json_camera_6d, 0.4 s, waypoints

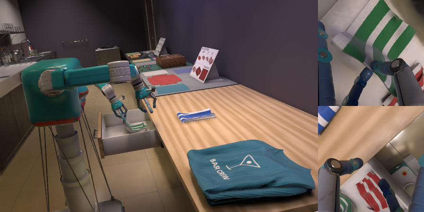R -51 13 1570, 41 85 33, -89 45 -5, 37, tips 0 -25 123, 96 0 109, 0 25 123, -91 0 113. L -242 75 1973, 47 83 30, 87 -50 3, 0, tips 0 8 120, 84 0 118, 0 -5 119, -75 0 122. Base. Camera 1357, -11 -95 -29
{"right": {"position": [-0.051, 0.013, 1.570], "rotation": [0.183, 0.272, -0.945, -0.894, 0.446, -0.045], "gripper": 0.037, "thumb": [0.000, -0.025, 0.123], "index": [0.096, 0.000, 0.109], "middle": [0.000, 0.025, 0.123], "ring": [-0.091, 0.000, 0.113]}, "left": {"position": [-0.242, 0.075, 1.973], "rotation": [-0.174, -0.252, 0.952, 0.868, -0.497, 0.027], "gripper": 0.000, "thumb": [0.000, 0.008, 0.120], "index": [0.084, 0.000, 0.118], "middle": [0.000, -0.005, 0.119], "ring": [-0.075, 0.000, 0.122]}, "base": [0.000, 0.000, 0.000]}

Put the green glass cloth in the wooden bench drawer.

{"right": {"position": [-0.051, 0.013, 1.570], "rotation": [0.183, 0.272, -0.945, -0.894, 0.446, -0.045], "gripper": 0.037, "thumb": [0.000, -0.025, 0.123], "index": [0.096, 0.000, 0.109], "middle": [0.000, 0.025, 0.123], "ring": [-0.095, 0.000, 0.110]}, "left": {"position": [-0.268, 0.111, 1.977], "rotation": [-0.174, -0.252, 0.952, 0.880, -0.473, 0.035], "gripper": 0.000, "thumb": [0.000, -0.014, 0.103], "index": [0.084, 0.000, 0.118], "middle": [0.000, 0.024, 0.093], "ring": [-0.076, 0.000, 0.122]}, "base": [0.000, 0.000, 0.000]}
